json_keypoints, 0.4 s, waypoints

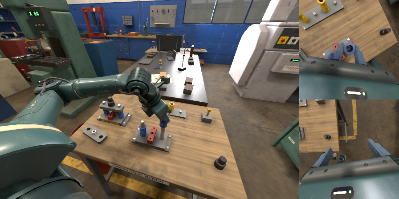R 418 -280 243, 40 16 -90, 38 -92 0, 110. L 423 163 166, 41 -24 -88, -49 -87 0, 32. Base. Camera 105 44 488, 71 41 -57, 50 -86 0
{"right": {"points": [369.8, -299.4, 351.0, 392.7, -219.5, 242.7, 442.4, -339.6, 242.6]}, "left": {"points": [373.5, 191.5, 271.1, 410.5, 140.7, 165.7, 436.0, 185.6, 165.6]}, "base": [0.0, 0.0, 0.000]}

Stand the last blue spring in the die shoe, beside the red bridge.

{"right": {"points": [369.6, -299.6, 351.0, 392.5, -219.8, 242.7, 442.2, -339.9, 242.7]}, "left": {"points": [373.2, 190.8, 233.2, 412.3, 143.7, 127.7, 433.5, 181.2, 127.7]}, "base": [-0.1, 0.0, 0.000]}
